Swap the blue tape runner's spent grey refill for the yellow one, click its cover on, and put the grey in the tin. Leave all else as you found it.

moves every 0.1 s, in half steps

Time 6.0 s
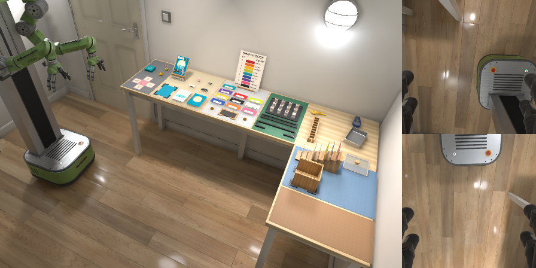C543 R276774662500600500537500593126t518426647i518574647m482574647r482426647e204733644 L311801739500600500463500407126t518574647i518426647m482426647r482574647e234748735

R498500499 L498498499
R498500499
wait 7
R501500494 L506500502t500499500i500501500m500501500r500499500
R517504460500496500500t500506500i500494500m500494500r500506500e510506502 L543496512500496500500t500495500i500505500m500505500r500495500
R536508422500492500500t500512500i500489500m500489500r500511500e521506502 L582492527500492500500
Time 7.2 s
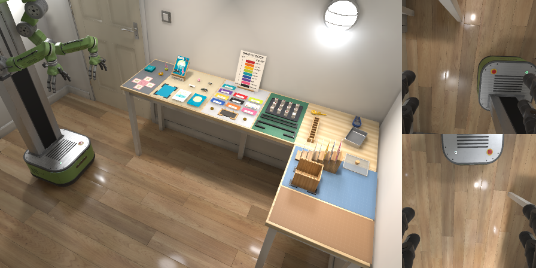C543 R277775659500600500536500593126t518427647i518572647m482572647r482428647e205733644 L314801740500600500463500407126t518572647i518428647m482428647r482572647e238748735

R543510401500488500500t500511500i500489500m500489500r500511500e528504501 L598490546500488500500t500495500i500505500m500505500r500495500e563500505
R542510396500488500500t500509499i500489499m500489499r500510499 L590490565500482500500t500497500i500504500m500504500r500496500e593488516
R534510395498488499500t500506500i500489500m500489500r500511500 L568490584500476500500t500497500i500505500m500505500r500495500e581488524
R527510392498488499500t500505500i500489500m500489500r500511500 L549486599501474498500t500497500i500504500m500504500r500496500e566492528
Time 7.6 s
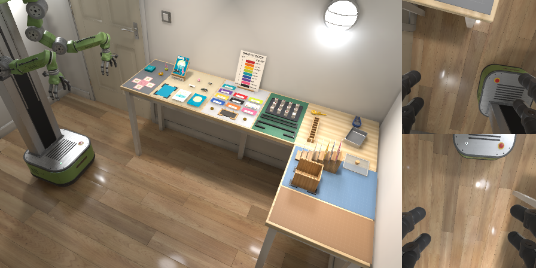C543 R286778636499600501528500596098t518442647i518556647m482556647r482444647e211733643 L333799755499600499477499403115t518566647i518435647m482435647r482565647e257746738

R516508392498486499500t500505500i500488500m500488500r500512500 L521488607501472498500t500497500i500504500m500504500r500496500
R509508388499486497500t500507500i500489500m500489500r500511500 L502486612503470499500t500497500i500504500m500504500r500496500
R503510388499486497500t500508500i500489500m500489500r500511500 L481488609503468499500t500497500i500504500m500504500r500496500
R494512388498486499500t500508500i500495500m500495500r500505500 L464488604503468499500t500497500i500504500m500504500r500496500
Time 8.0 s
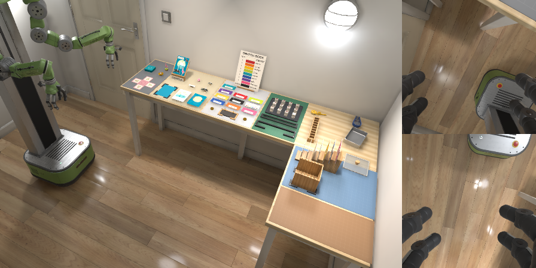C543 R288780613500600501518499598077t518450647i518543647m482543647r482457647e217733639 L333797778500600499499499400106t518562647i518440647m482440647r482560647e264744745

R482510390498484499500t500509500i500496500m500496500r500505500 L444490595502468501500t500497500i500504500m500504500r500496500
R471510391496484498500t500509500r500502500 L428490587502468501500t500497500i500504500m500504500r500496500
R458510395496484498500t500499500i500493499m500493499r500506499 L411490570502468501500t500497500i500504500m500504500r500496500
R448510399498484499500t500501500i500499500m500499500r500501500 L399488552502470501500t500497500i500504500m500504500r500496500
